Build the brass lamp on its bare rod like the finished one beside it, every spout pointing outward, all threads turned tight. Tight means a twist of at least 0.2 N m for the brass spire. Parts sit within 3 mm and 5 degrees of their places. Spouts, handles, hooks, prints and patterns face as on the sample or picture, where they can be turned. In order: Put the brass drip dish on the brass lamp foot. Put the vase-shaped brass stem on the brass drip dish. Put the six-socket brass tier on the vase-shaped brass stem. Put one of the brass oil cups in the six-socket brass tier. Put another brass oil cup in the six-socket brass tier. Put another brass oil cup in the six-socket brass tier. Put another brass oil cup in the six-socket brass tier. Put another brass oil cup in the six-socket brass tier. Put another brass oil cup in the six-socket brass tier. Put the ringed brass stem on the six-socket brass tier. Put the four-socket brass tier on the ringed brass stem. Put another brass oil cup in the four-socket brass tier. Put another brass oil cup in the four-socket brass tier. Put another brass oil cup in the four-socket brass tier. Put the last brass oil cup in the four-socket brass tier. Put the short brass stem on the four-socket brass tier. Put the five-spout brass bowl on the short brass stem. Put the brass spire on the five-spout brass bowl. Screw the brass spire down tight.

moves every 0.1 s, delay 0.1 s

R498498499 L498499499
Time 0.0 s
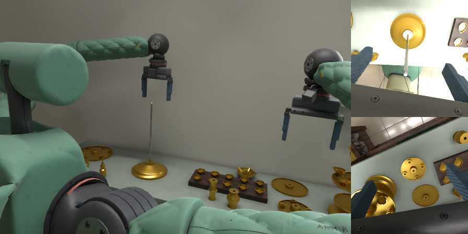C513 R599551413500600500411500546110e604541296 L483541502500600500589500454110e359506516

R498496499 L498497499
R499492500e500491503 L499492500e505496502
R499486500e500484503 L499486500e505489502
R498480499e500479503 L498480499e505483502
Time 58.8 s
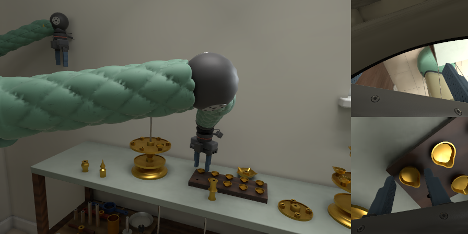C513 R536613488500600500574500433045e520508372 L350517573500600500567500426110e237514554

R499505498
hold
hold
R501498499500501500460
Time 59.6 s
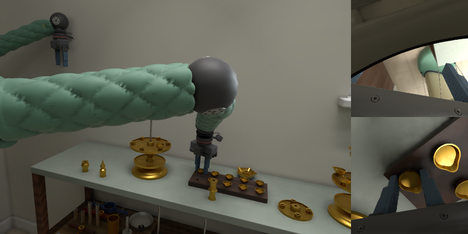C513 R536615488500600500574500432033e520509372 L350517573500600500567500426110e237514554

hold
R500499498
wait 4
R500496499
R500492499
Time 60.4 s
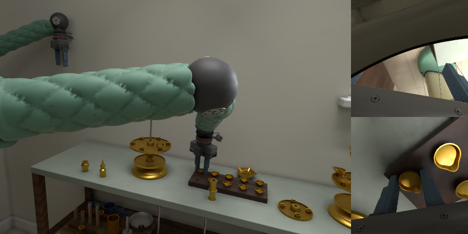C513 R536615488500600500573500432033e520509372 L350517573500600500567500426110e237514554

R500484498
R498477496
R493468487
R486464475e499480478
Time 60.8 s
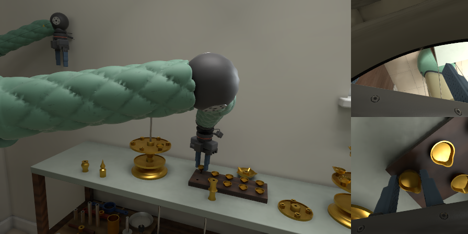C513 R535608487500600500573500432033e519505368 L350517573500600500567500426110e237514554

R477465460500501500500
R469472450500502500500
R460476451
R452479460499501501500e497486470
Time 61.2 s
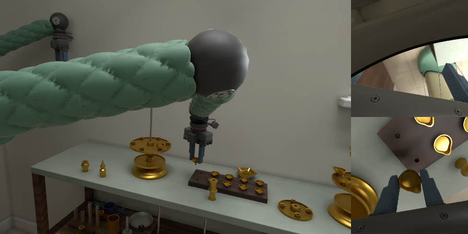C513 R524595470501600501572500431033e519496348 L350516573500600500567500426110e237514554

R443480473499502501500e496485485
R438480486e496485499
R435480497e495484512
R436479505500502501500e494483524
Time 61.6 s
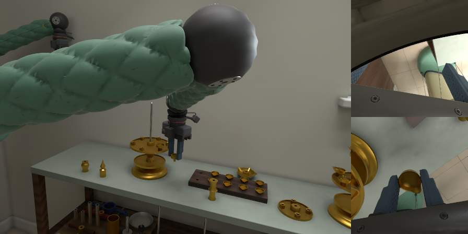C513 R499587462500600500571500430033e516488344 L350517573500600500567500426110e237514554

R442476515e493482534
R448474524e491480543
R463483531500501500500
R477494533
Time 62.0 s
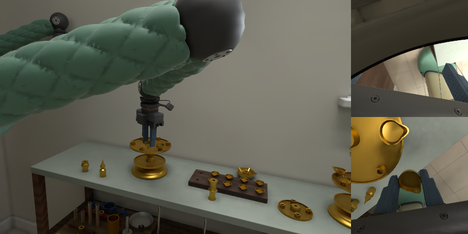C513 R476577470500600500570500428033e513479359 L350517573500600500567500426110e237514554

R491507520
R498513506
R500510498
hold
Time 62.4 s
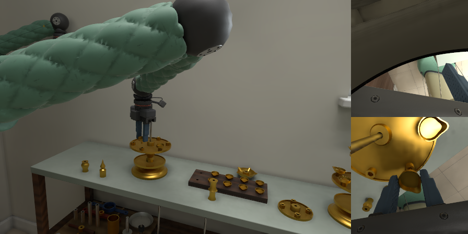C513 R473581478500600500569500428033e513481365 L351517573500600500567500426110e237513554

hold
hold
hold
hold
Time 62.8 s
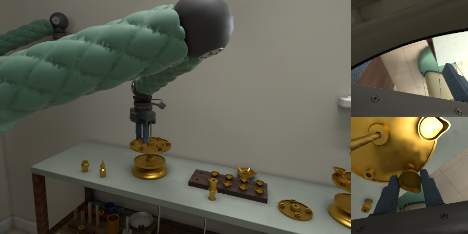C513 R472581478500600500569500428033e513481366 L350516573500600500567500426110e237514554

R501499499
hold
hold
hold
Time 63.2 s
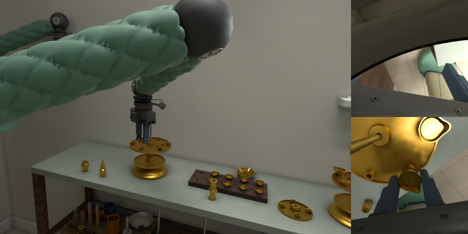C513 R473581478500600500569500428033e513481366 L350516573500600500567500426110e237514554

R500499499
R500501498
R500504498
R500505498
R500505498
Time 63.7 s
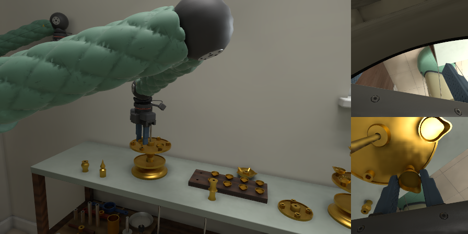C513 R473583478500600500569500428033e513482366 L350517573500600500567500426110e237514554

R500504498
R500504499
R500505499
R500505499
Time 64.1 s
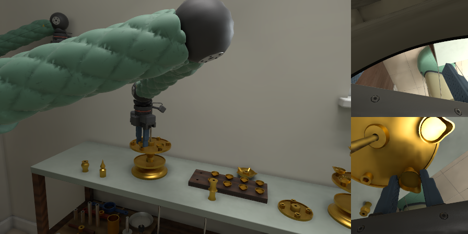C513 R473585478500600500569500428033e514483367 L350517573500600500567500426110e237514554

R500504498
hold
hold
R500499499499500500510
